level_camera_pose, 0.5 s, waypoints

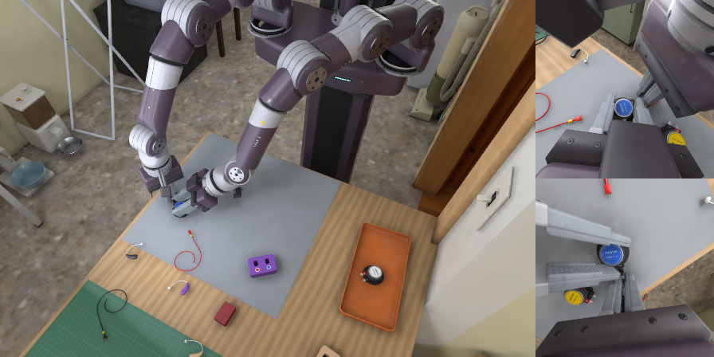R -276 827 570, 0 100 0, -84 0 -54, 8. L -243 818 532, -78 62 -6, -8 0 100, 35. Base. Camera 845, -1 80 60, 100 1 0
R431707393500600500416500446008 L439704383422562494492500600035 B500500500

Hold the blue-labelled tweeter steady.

R429694396500600500416500446032 L439705383422562494492500600029
